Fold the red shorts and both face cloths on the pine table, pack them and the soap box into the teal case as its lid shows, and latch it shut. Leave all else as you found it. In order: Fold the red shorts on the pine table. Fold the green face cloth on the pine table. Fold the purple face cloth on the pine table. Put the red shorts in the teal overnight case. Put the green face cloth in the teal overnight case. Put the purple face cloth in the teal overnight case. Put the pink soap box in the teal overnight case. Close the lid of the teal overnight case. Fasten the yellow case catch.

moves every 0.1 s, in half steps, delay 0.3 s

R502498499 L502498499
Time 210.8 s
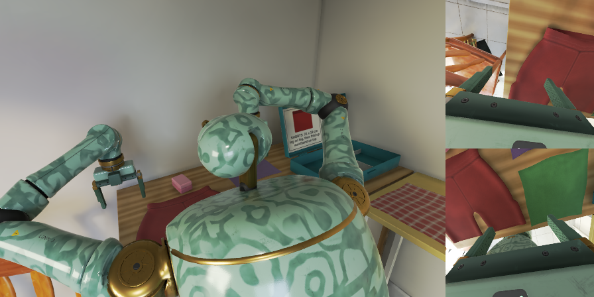C523 R517581415500600499593500536110e586545425 L411602396500600499593500537110e381570334

hold
L502500503 B499501500
R499500498 L504500507 B498503500
L507498507 B497505500
L506498510 B495506500
L508498514 B494506500
L511498514 B494507500
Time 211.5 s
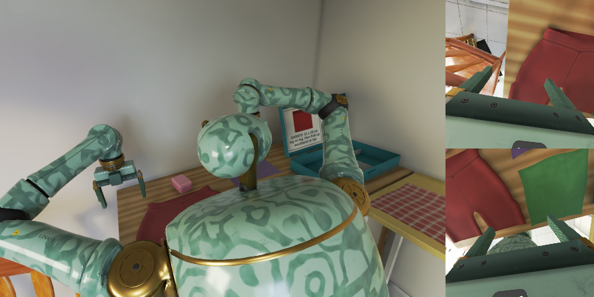C523 R517581414500600499593500536110e586545425 L411603396500600499593500537110e381570335

L511500519 B493509500
L511500522 B492510500
R501498497 L515498521 B492511500
L516498523 B491512500
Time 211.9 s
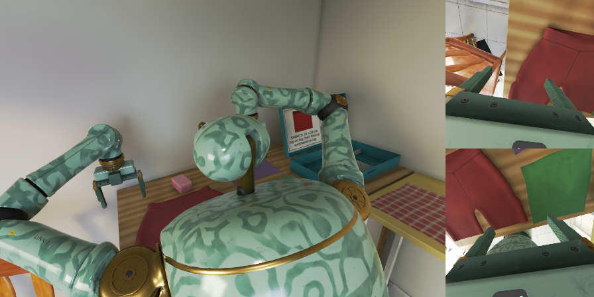C523 R515581411500600499593500536110e584545421 L411602396500600499593500537110e380569335

L516498526 B490512500
L516498526 B490512501
L516498526 B490512501
L516500526 B490513500
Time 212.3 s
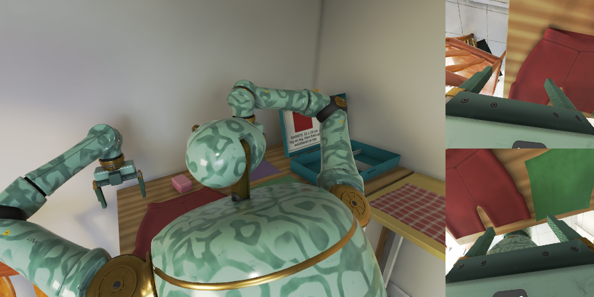C523 R512581406500600499593500536110e581545416 L411603396500600499593500537110e379568335

L518498526 B490513500
L516498526 B490512500
L516498526 B491512500
L515498524 B491512500
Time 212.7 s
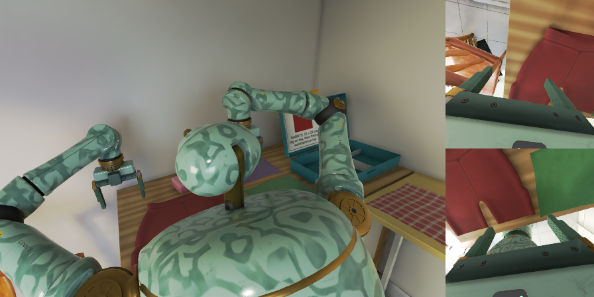C523 R508581400500600499593500536110e577545410 L411603396500600499593500537110e378567335

L514500522 B491511500
L514498519 B492510500
L514498519 B493509500
L510500517 B493508500
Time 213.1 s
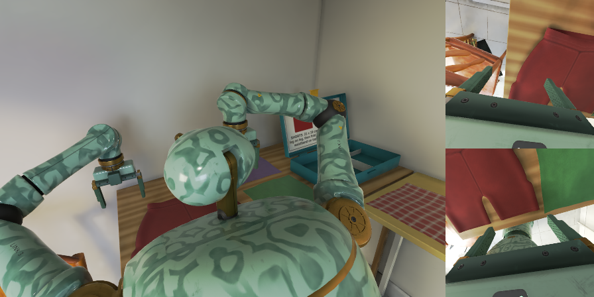C523 R505581394500600499593500536110e574545404 L410602396500600499593500537110e378566335

L508500514 B494507500
L507498512 B495506500
L506498510 B497505500
L506498506 B498504500
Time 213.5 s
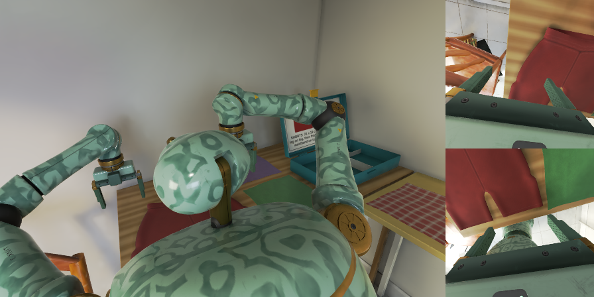C523 R502581390500600499593500536110e571545400 L411603396500600499593500537110e378566334

hold
hold
hold
L500500500
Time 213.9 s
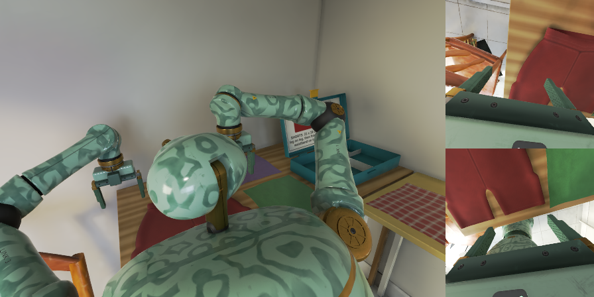C523 R501581387500600499593500536110e570545398 L410602396500600499593500537110e378566334

hold
hold
R481502488500500500492 L504500507500500500492
R461506479500498500483 L508502516501498502483
R451508474 L506502522503498501500
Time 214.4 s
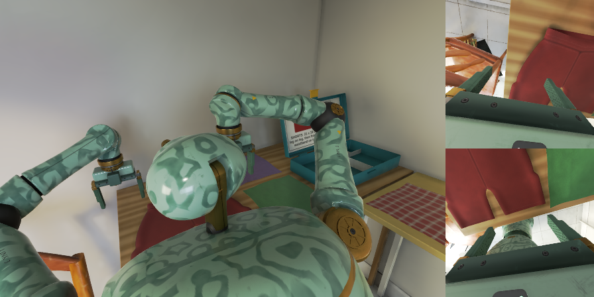C523 R501581387500600499593500536110e570545398 L410603396500600499593500537110e378566334

R449510470501498502490 L509502523503498501490
R445512468501498502500 L509504523503498501500
R441516468500498500490 L510506524503498501490
R438520468498498501500 L510508527503498501500
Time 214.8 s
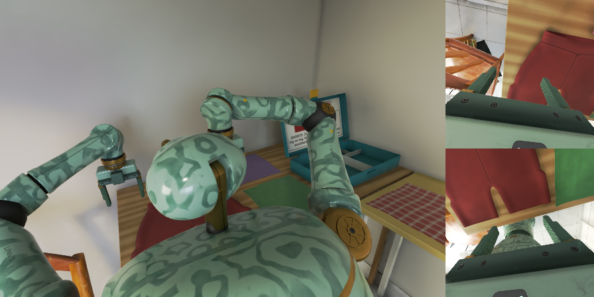C523 R495582384500600499593500537093e562544399 L411603398500600500593500538093e379566336

R437524466499498503490 L511510529504498502490
R436528464501496502500 L511510529
R436530464501496502492 L510512527503498501491
R436534464 L510516527506498501500
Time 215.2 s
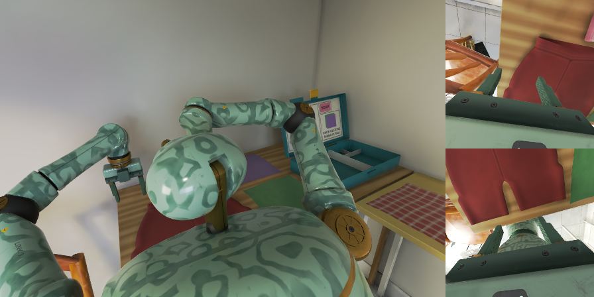C523 R483585378501600500593499538073e548544400 L413604404500600501592500539073e383567341

R436536464498498501494 L511516526506498501494
R436538464500496500500 L511518526504498502500
R437542466501496502496 L510520524504496502496
R438544468 L509520523506496501500
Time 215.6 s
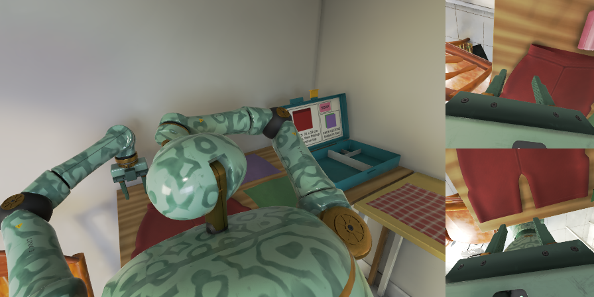C523 R467592369500600500592500540055e532546398 L415608411498600504591500541054e386569345

R441544468499498503500 L508522521506498501500
R443544469501496502500 L507524519
R447544471501496502500 L508526516503498501500
R451546474 L506526510
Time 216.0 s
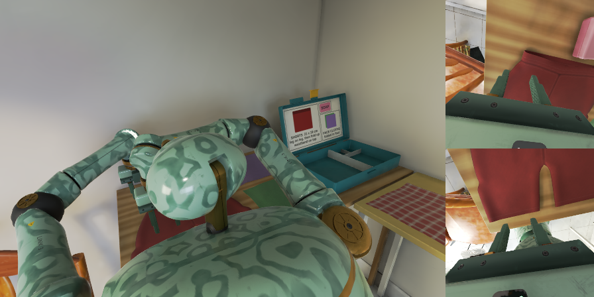C523 R453602362501600500591499542045e517550394 L417612417497600506590500543044e389572349

R455548476 L505524509
R460548480 L504524507
R465546481 L504522507
R469544484 L503520505
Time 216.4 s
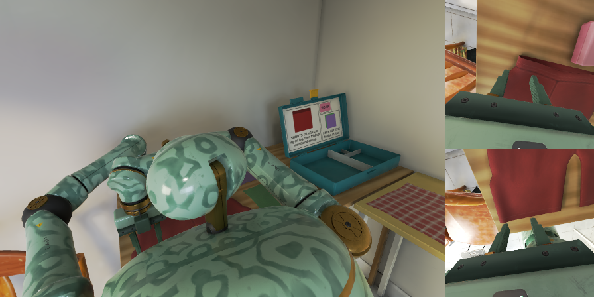C523 R443610356501600500590499544045e505556389 L418618420496600508590500544044e391576351

R476540487 L504518502
R486522492 L500510500
L502502499
hold
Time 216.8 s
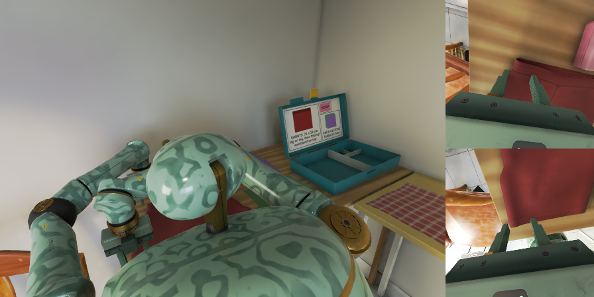C523 R433622352501600500590499544045e497562385 L419624422496600508590500544044e392579353

R502500499
L499500498
hold
R502502499 L502502499
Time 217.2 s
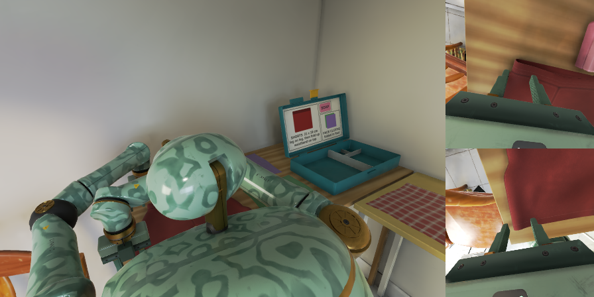C523 R431625351500600500590500544045e495564384 L420625422496600508590500544044e392580353

R502508499 L502508499
R500516500 L500516500
R502520499 L500520500
R502520499 L502520499
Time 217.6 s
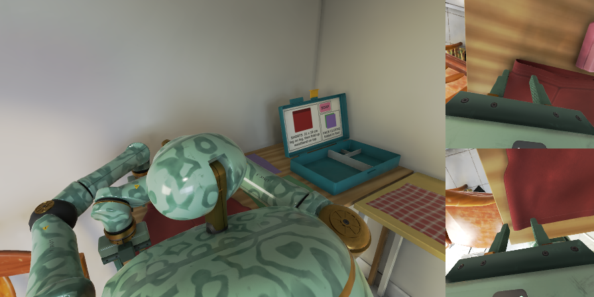C523 R431626351500600500590500544045e495565384 L419626422496600508590500544044e392581353

R502520499 L502520499
R502520499 L502520499
R502518499 L502518499
R502512499500500500497 L500510500
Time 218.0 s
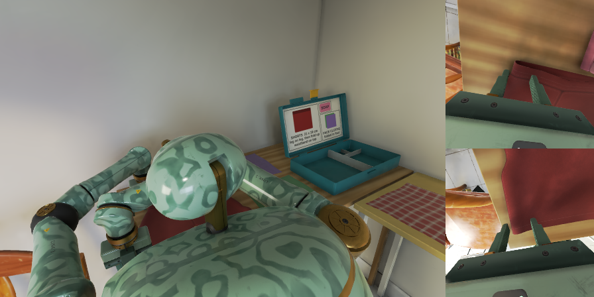C523 R432629351500600500590500544045e495567385 L420629422496600508590500544044e391583353

L500506500
hold
hold
hold
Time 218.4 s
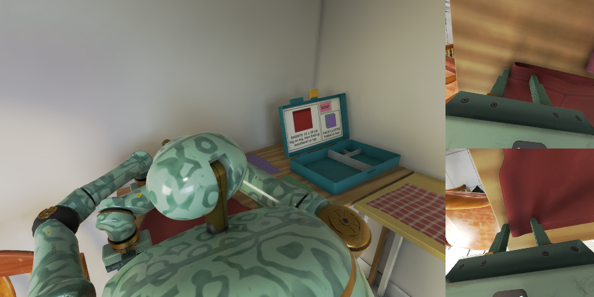C523 R432632351500600501590500544045e494568385 L420633422496600508590500544044e391585353

hold
R500510500498500501497 L502504499498500501495
R503508501498500501490 L503504501498500501490
R503506501
R502506499499500503497 L501504502500500500496
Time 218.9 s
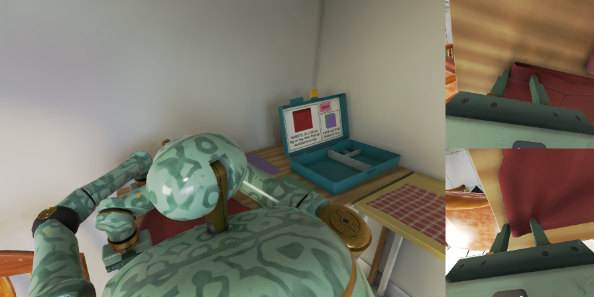C523 R432632351501600501590499544042e494568385 L420633422496600508590500544044e391585353

R503506501 L503504501
R503506501498500501496 L503504501500500500495
R503506501 L503504501
R503506501498500501495 L503504501500500500495
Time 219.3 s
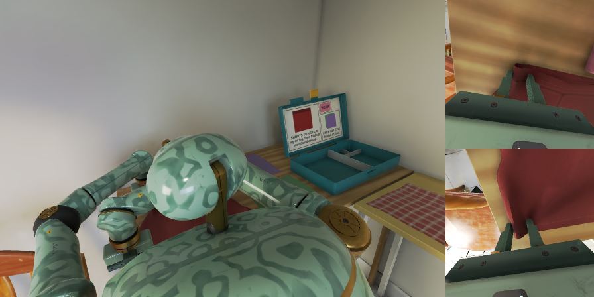C523 R433632351501600501590499543029e495568385 L420633422496600508590500544030e392585353

L504504502
R503506501500498500496 L504504502499500503496
R506506501
R503506501500500500495 L503504501500500500495
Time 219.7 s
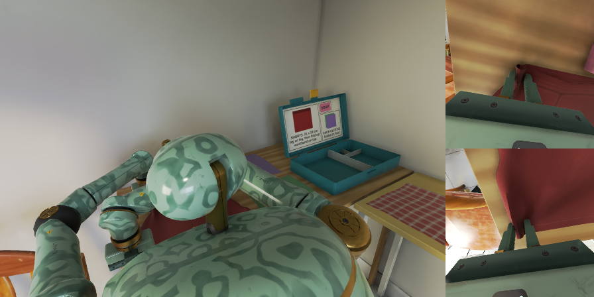C523 R433632352500600500590500543020e495568386 L421633423497600508590499544020e392585353

R503506501 L504504502
R503506501
hold
R503506501498500501494 L503504501500500500494
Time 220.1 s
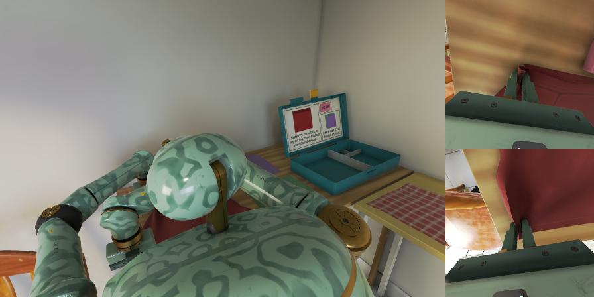C523 R434632352500600501590499544012e496568386 L422633423496600508590500544012e393585354

R503506501498500501494 L503504501500500500494
R502506499500500500500
hold
hold
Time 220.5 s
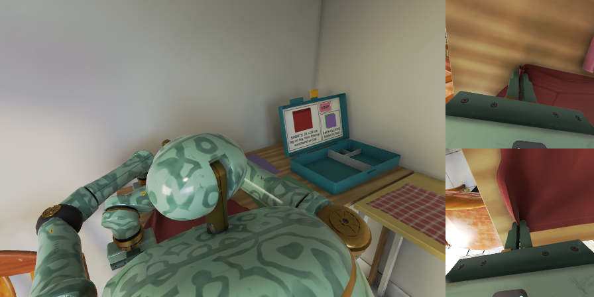C523 R434632352500600500590500544004e496568387 L422633423496600508590500544006e393585354

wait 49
R502492499 L501498502501500502500
R503478501498500501500 L501490502
R504468502498500504500 L501482502504500502500
R507464500 L504478502
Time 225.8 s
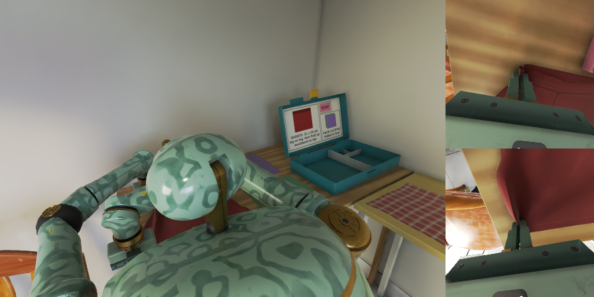C523 R434632352500600500590500544004e496568387 L422633423496600508590500544006e393585354

R508460502499500503500 L506476501504500502490e504494502
R510460505498500504500 L506478501502500503500
R515460505 L508478502504500502500
R519458507499500503500 L510476505504500502500
